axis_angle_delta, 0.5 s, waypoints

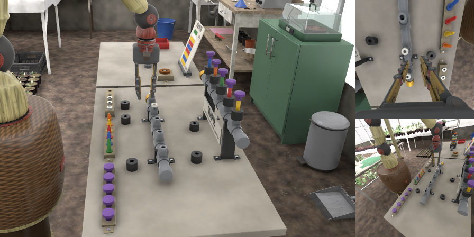R 471 227 127, -1 0 -100, -99 -10 1, 34. Camera 504 -1079 697, 6 89 -46, 100 -5 4

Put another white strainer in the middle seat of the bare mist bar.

position: -14.4 14.0 -5.0; rotation: 0.11 -0.82 -0.56 0.1
